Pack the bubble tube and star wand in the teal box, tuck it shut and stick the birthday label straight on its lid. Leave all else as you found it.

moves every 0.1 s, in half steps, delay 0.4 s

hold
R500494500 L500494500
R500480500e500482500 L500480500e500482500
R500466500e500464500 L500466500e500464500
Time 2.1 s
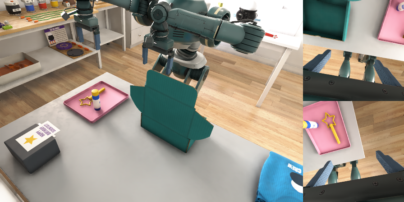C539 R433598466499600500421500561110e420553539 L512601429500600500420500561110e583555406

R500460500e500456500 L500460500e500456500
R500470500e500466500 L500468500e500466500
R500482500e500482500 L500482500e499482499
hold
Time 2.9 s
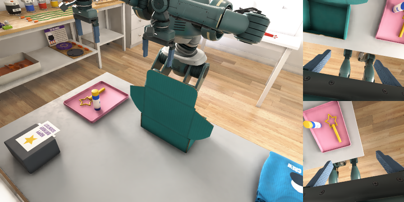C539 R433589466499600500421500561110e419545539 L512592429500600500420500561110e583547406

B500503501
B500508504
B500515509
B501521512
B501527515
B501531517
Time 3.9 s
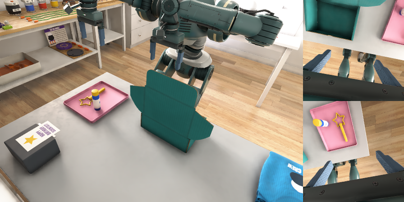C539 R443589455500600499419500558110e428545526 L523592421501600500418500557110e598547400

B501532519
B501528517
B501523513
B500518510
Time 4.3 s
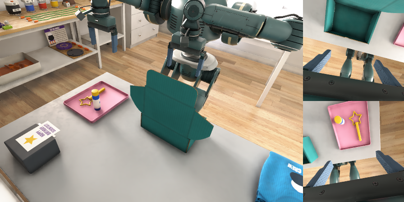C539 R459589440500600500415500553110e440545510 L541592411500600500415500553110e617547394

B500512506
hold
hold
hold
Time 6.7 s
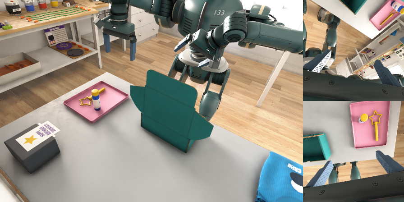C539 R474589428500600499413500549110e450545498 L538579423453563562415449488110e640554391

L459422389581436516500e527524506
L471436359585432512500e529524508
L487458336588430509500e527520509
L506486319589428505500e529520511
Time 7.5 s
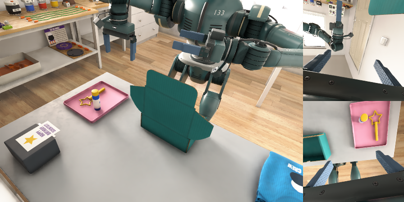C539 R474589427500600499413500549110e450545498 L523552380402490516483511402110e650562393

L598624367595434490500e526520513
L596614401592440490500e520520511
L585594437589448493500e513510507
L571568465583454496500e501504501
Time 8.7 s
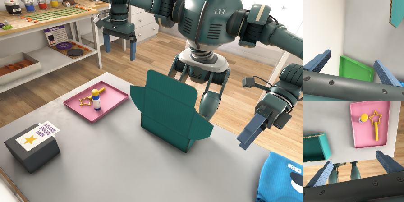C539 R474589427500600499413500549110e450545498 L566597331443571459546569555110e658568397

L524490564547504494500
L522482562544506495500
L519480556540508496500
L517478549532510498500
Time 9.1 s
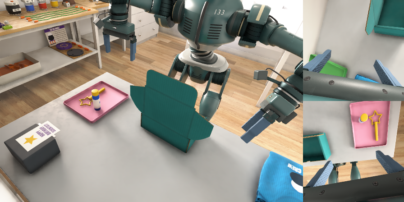C539 R474589428500600499413500549110e450545498 L572598344448585490547539579110e658568397

L517478543527510498500
L517480538524508498500
L514482529518506498500
L510486521514506500500
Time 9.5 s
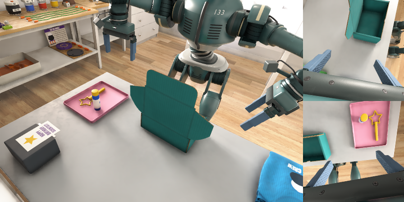C539 R474589427500600499413500549110e450545498 L576594356450585516552514584110e657567396

L506490514508504500500
L502496507
hold
hold
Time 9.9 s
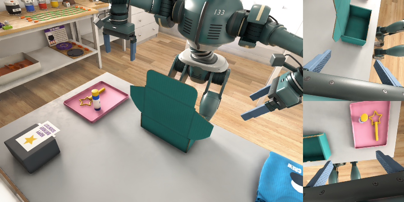C539 R474589427500600499413500549110e450545498 L579590362452582531556502583110e657566396

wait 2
R507504498498504496500
R514508497497508492500
R522510494494514486500
R531512491494520480500
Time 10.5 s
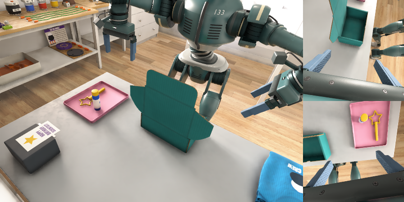C539 R474589427500600499413500549110e450545498 L580589363453582532557500582110e657566396

R539514490494524475500
R546514489492530468500
R553510487492536462500
R558506486497542456500
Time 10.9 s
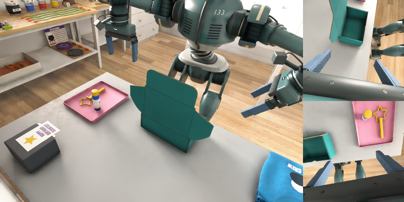C539 R479591426509600496418510557110e449547498 L580589363453582532557501582110e657566396

R562500484500548450500
R563492483503554445500
R563484483507558438500
R559474481512562432500
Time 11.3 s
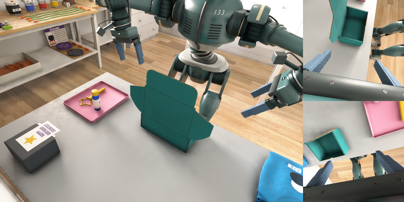C539 R489593424532594486440531574110e448552501 L580589363453582532557501582110e657566396

R550464479521564426500e491544533
R540456478526564420500e492544531
R528450477532566414500e495538537
R511444477537566411500e497532541
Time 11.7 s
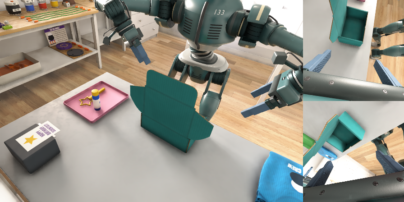C539 R503591420561574471493542590110e446559507 L580589363453582532557500582110e657566396

R495442476543564405500e498532542
R477446475547562401500e500530544
R458452474549560395500e501526545
R443460479551558394500e503524549
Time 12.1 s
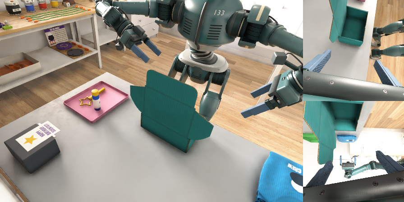C539 R509580415576540449553507585110e444567514 L580589363453582532557501582110e657566396

R430472484549554393500e504522551
R419486487546552390500e506516547
R411500493545552388500e507510545
R407514500541550393500
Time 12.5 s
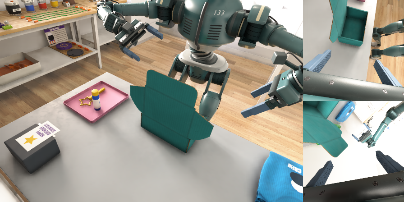C539 R501570410566508425561436547110e444572523 L580589363453582532557500582110e657566396

R405524510537550394500e508506546
R407538517533548399500
R412546524528548400500
R420556532526548406500
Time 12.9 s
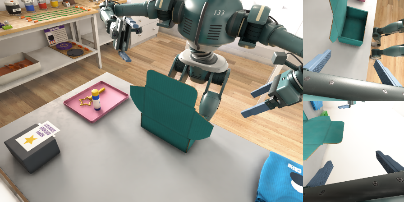C539 R483569409533496406502400505110e446575533 L580589363453582532557500582110e657566396

R428560539523548414500
R436560544518548423500
R445560547515546432500
R453558549514544439500
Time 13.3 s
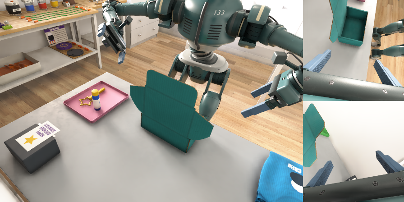C539 R464579414498506400435424497110e448575541 L580589363453582532557501582110e657566396

R462554549511542445500
R467550549510540452500
R474544545507536460500
R481536540508530469500
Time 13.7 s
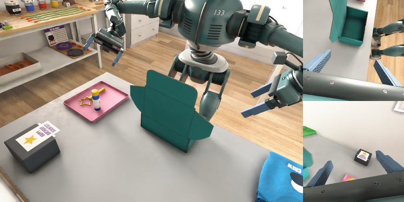C539 R453591424473525407408465518110e449572547 L580589363453582532557500582110e657566396

R485530536505526474500
R489522529504520482500
R493516519504514487500
R496510510503508491500
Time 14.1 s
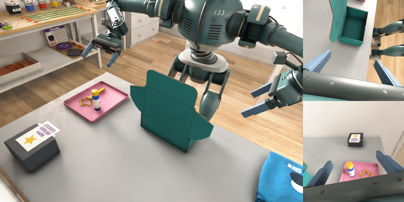C539 R447600433459541418409492541110e450569550 L580589363453582532557500582110e657566396

hold
hold
hold
R505518489500500500490
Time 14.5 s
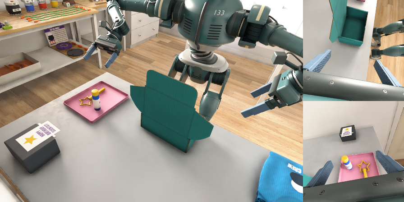C539 R445604438455547424414500551110e450568551 L580589363453582532557500582110e657566396

R506538476500500500477
R509556464
R510562460500500503478
R513562460
R512560461500500500482
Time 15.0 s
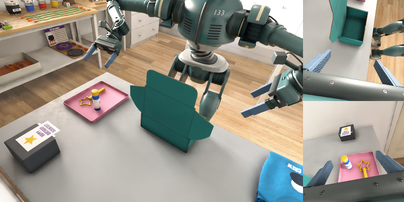C539 R446606436455547424414501551101e450572549 L580589363453582532557501582110e657566396

R510560460
R509560459500500500489
R505552463
R499542466
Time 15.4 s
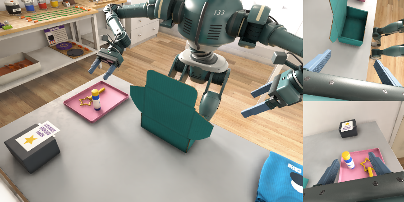C539 R448619428455547424414499551071e449585539 L580589363453582532557500582110e657566396

R491528469
R485522469
R482516472
R485514478
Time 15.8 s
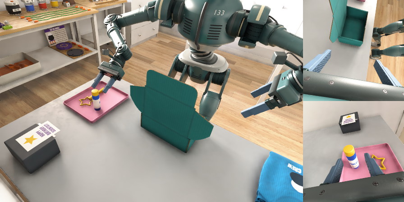C539 R449631420455547424414500551055e451595532 L580589363453582532557500582110e657566396

R493508487
hold
hold
hold
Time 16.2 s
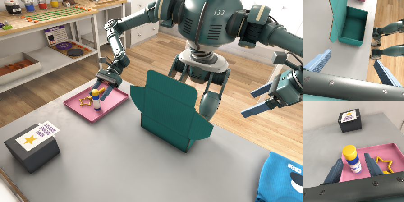C539 R446635414455547424414499551055e452598527 L580589363453582532557501582110e657566396

hold
hold
R499500501
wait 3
R500500500500500500496
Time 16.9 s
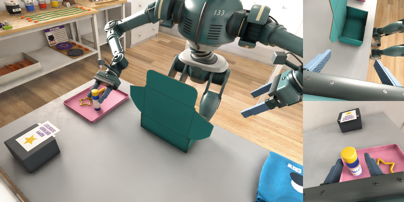C539 R446636413455547424414499551055e452598527 L580589363453582532557500582110e657566396

hold
R500500500500500500496
hold
R500500500500500500496
hold
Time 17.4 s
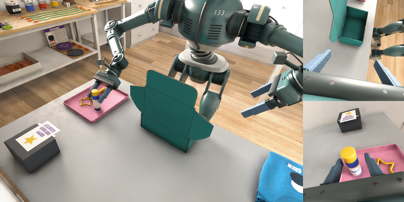C539 R446636413455547424414500551051e452598527 L580589363453582532557500582110e657566396

R500500500500500500496
hold
R500500500500500500496
hold
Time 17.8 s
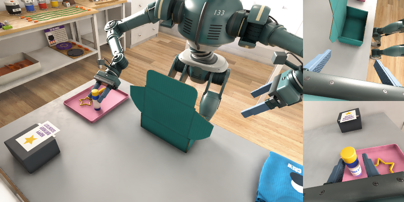C539 R446636413455547424414500551045e452598527 L580589363453582532557500582110e657566396

R500500500500500500496
hold
R500500500500500500496
hold
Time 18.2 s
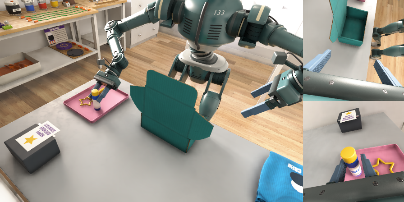C539 R446636413455547424414500551037e452598527 L580589363453582532557500582110e657566396

R500500500500500500496
hold
R500488500 L494500497501502499496
R500470500 L480502492
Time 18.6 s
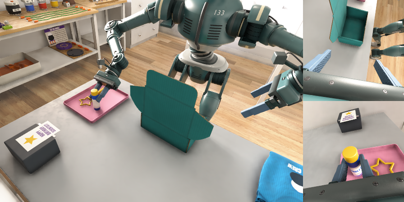C539 R446636413455547424414499551029e452598527 L580589363453582532557500582110e657566396

R508452500500502494500 L469504487500500500496
R525446499498502484500 L468508484
R549452497496506472500 L470510482500500500496
R571466495496510458500 L468512481
R588476495497514448500 L467512480500500500496
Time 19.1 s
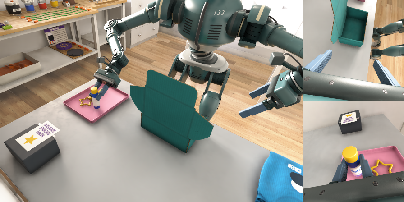C539 R446631413455547424414501551029e451596527 L576590362453582533557500582103e653566394

R595478496498516443500 L470510482
R593478495501518446500 L470510482500500500496
R589480496503518448500 L468512481
R589480496504520449500e515520443 L467512480500500500496
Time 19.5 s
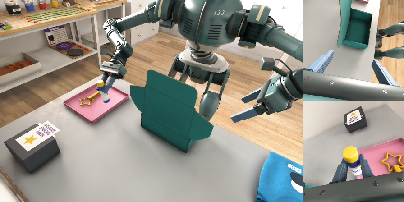C539 R460623413465557426422525557029e451597523 L569592358453582533558499582095e646567392

R592478496506522447500 L470512482
R593478495508524447500 L474510484500500500496
R593480495511524447500 L476510485
R587484489511526450500 L480506489500500500496
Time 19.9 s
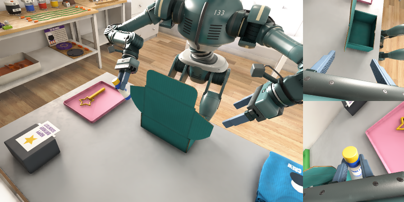C539 R479619412479569431446551567029e454602512 L563594354453582534558499582087e638567390

R580494477514526453500
R575504464516526454500 L499500499499500501496
R572510450517528453500e557518428
R573516443520530453500e562514429 L500500500500500500496
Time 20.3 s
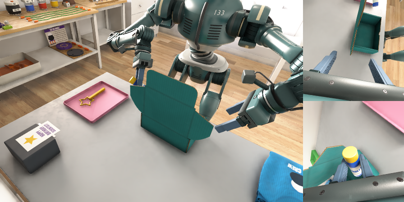C539 R498614411495579439480559578029e462607497 L558596351454582534558499582079e631567388

R573518440521532454500e567510432 L500500500
R572518441524532457500 L500500500500500500496
R572516441526532458500
R566514444526530461500 L500500500500500500496
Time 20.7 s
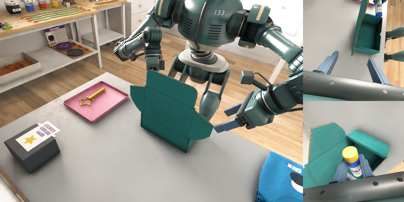C539 R514617401511585449516549586029e474611482 L557596351453582534558500582071e631567388

R559512452525528468500
R543510466518520478500 L500500500500500500496
R518504484507510490500
R501500496 L500500500500500500496
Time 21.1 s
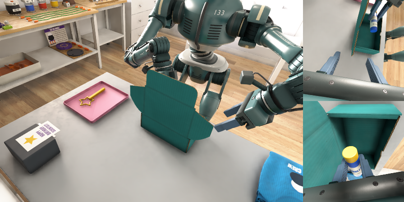C539 R529620389527588461548523585029e489612469 L557596351453582534558500582063e631567388

hold
R500500500500498500500 L500500500500500500496
hold
L500500500500500500496
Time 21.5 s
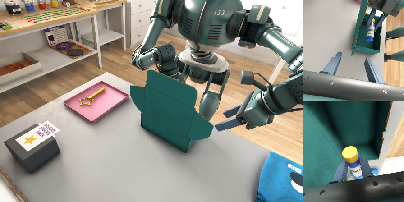C539 R534622385532588465557511581029e495611465 L557596351453582534558500582055e631567388

hold
L500500500500500500496
hold
L500500500500500500496
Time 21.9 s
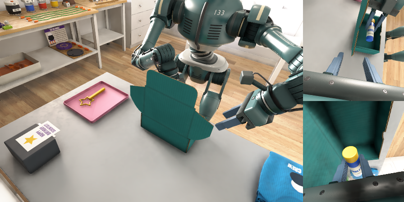C539 R534622385533588466557511582029e495611465 L557596350453582534558500582047e631567388

hold
L500500500500500500496
hold
L500500500500500500496
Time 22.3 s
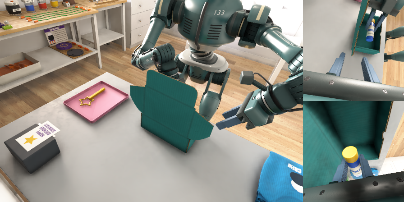C539 R534622385533588466557511582029e495611465 L557596350453582534558500582039e631567388

R499510501
R497528500
R497548497500502500500
R498562496
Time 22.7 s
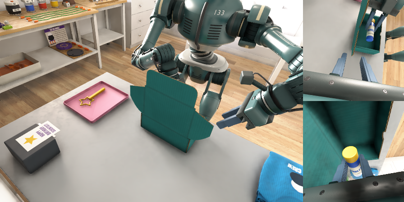C539 R534622385533588466557511582029e495611465 L557596350453582534558499582031e631567388

R499570499
R500574500e499524524
R500570500
R497560500
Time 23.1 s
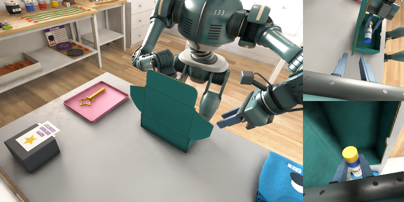C539 R534630385532588466557511581029e496615468 L557596350453582534558499582031e631567388

R500544500
R500532500
R500518500500500500511
hold
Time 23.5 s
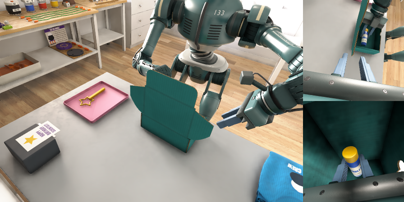C539 R534645385532588466557511581029e496619472 L557596350453582534558499582031e631567388

hold
R500500500
hold
hold
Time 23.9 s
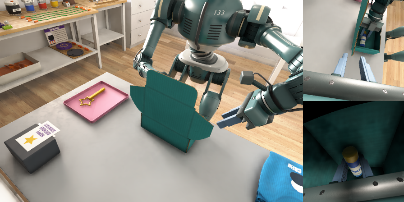C539 R534649385532588466557511581038e497620473 L557596350453582534558500582031e631567388

hold
R500468500
R501436501
R500410503500498500500
R496408510500496503500
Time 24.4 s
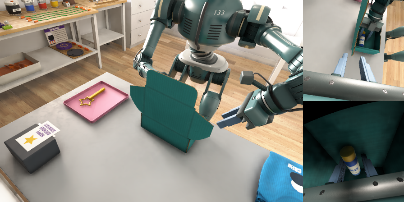C539 R534649385532588466557511581040e497620473 L557596350453582534558499582031e631567388

R477422528499488507500e467472491
R457448548499478513503
R438474565498468520500
R427490577498460523504
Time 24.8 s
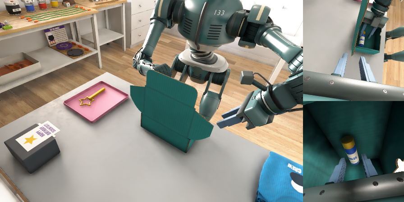C539 R534636385532588466556511582040e495616469 L557596350453582534558499582031e631567388

R420498581498456523500e425492556
R416500586498456523500e411476565
R418500587499456524500e403458571
R419498586501454523503e410452575
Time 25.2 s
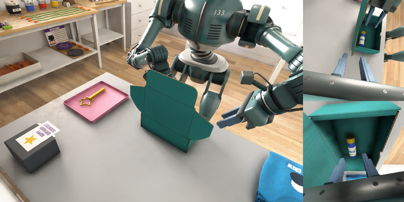C539 R524626396528591469540518590046e484613474 L557596350453582534558499582031e631567388

R419498586502454521500e429460576
R416498583502454518500e439460580
R413502572503454517500e448460575
R404502555505454518500e459460563
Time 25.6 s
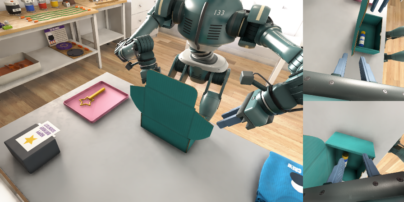C539 R507625413521595476507523597049e465607488 L557596350453582534558499582031e631567388

R396506537505454518500 L500500500
R389506524503454517500
R386508519505454515500
R387508517508454515500
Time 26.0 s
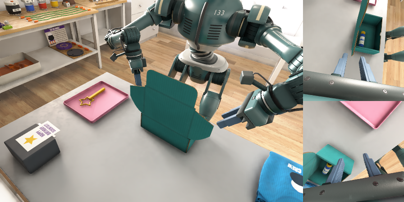C539 R489625429515597484471520594049e454598503 L557596351453582534558500582031e631567388

R384508517508452515500
R384506517506452514500
R393506517507456513500
R410506514506462511500
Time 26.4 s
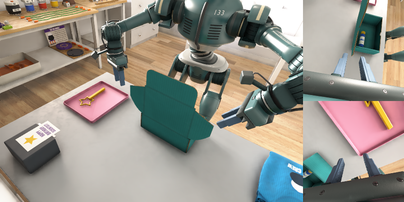C539 R466626434508599491441512580049e450592510 L557596351453582534558500582031e631567388

R445504509504476507500
R479502502
hold
R501500499
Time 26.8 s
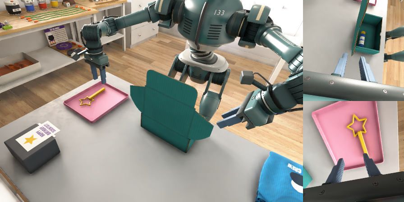C539 R443627438501600499418502557049e448588511 L557596351453582534558500582031e631567388

hold
hold
R501526501500500500496
R502552504
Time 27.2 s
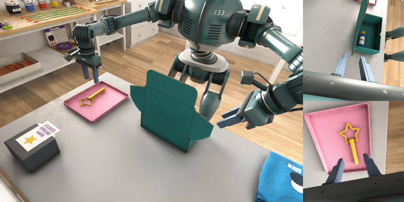C539 R438627438500600500414500551049e448588511 L557596350453582534558499582031e631567388

R500572506
R500574506500500500496
R500566503
R501552501500500500496
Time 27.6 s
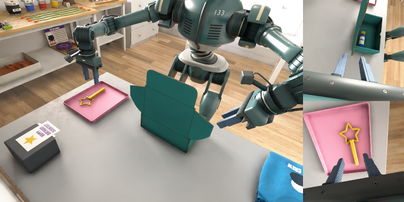C539 R439633439500600500414499551045e449589512 L557596350453582534558500582031e631567388

R500538500
R501530499499500501496e501504501
R500516500
hold
